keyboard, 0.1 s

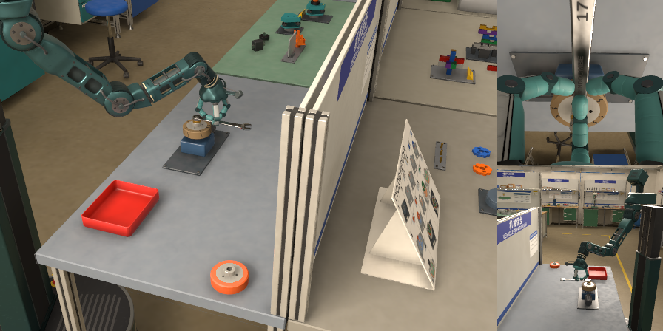R -102 929 1666, 1 100 0, -73 0 -68, 12, tips 0 -16 137, 14 8 138, -8 5 132. Base. Camera 1059, 1 55 83, 100 -2 0

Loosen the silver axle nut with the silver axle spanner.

> d1 w2 q1 j1 x12
